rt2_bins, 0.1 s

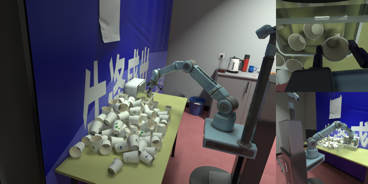R 713 -262 123, 33 7 -94, 19 -98 0, 59. Base. Camera 270 1438 743, 29 -90 -34, -94 -33 6

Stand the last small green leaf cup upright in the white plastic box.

0 128 129 118 128 128 128 46 128 128 128
